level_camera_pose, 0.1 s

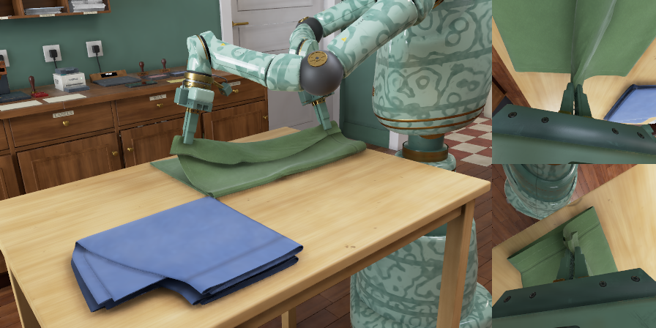R 203 341 1241, 25 92 -31, 32 -38 -87, 5. L -154 307 1060, -25 95 -21, 46 -8 -89, 4. Base. Camera 406, -2 34 94, 100 5 0
R551585560525592469532462413005 L462577515475595479546492411004 B500500500

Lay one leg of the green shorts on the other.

R550587562523592469532462413000 L459580518473593475545490411007
